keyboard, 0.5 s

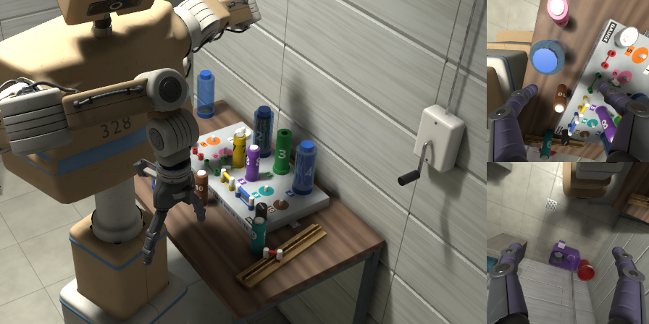R -91 905 943, 0 100 0, 61 0 80, 126, tips 0 -74 146, 0 74 147. L -152 1203 1700, 0 100 0, 53 0 84, 87, tips 0 52 146, 0 -52 147. Base. Camera 1410, 2 61 79, 100 -4 0

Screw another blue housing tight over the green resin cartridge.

L> a37 f14 s11 q11 x2
